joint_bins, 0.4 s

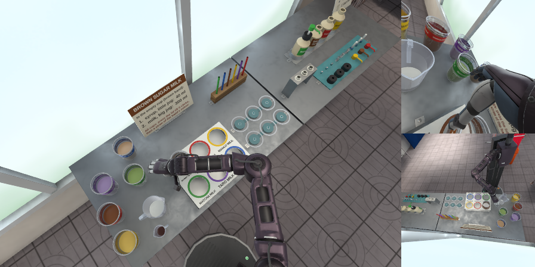R joints 74 60 -88 95 69 -44 18, 551 -240 188, 0 0 -100, 92 39 -1, 81, tips 13 -16 100, 18 97 100, 2 97 101, -11 98 97, -24 96 79. Torso joints 740. Base. Camera 308 -147 1186, 20 -32 -93, -82 -58 2

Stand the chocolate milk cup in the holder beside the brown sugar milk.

132 77 126 115 92 107 185 255 128 127 128 128 128 128 128 129 128 129 127 128 128 127 129 128 128 128 128
